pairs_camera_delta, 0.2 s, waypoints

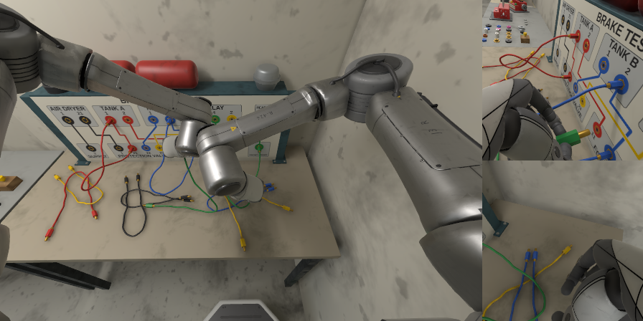R -6 86 576, -35 24 90, 92 26 29, 12, tips 16 31 122, 18 71 124, 7 47 80, -11 43 71. L -201 -54 672, 12 2 99, 99 -9 -12, 1, tips 18 -39 121, 19 -63 123, 7 -49 67, -11 -46 60. Base. Head -1 47. Camera 705, 0 -68 -74

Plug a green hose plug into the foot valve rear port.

R: position x=+0 y=+0 z=+0 rotation rx=+0.0 ry=+0.0 rz=-0.1 grip=-1 thumb thumb_x=+0 thumb_y=-1 thumb_z=+0 index index_x=+0 index_y=+0 index_z=+0 middle middle_x=+0 middle_y=+0 middle_z=+0 ring ring_x=+0 ring_y=+0 ring_z=+0 | L: position x=+12 y=+17 z=+52 rotation rx=-5.6 ry=+1.1 rz=-0.3 grip=-1 thumb thumb_x=+3 thumb_y=-29 thumb_z=-14 index index_x=+6 index_y=+28 index_z=-20 middle middle_x=+0 middle_y=+0 middle_z=+0 ring ring_x=+0 ring_y=+0 ring_z=+0 | base forward=+0 left=+0 turn_left=+0.0
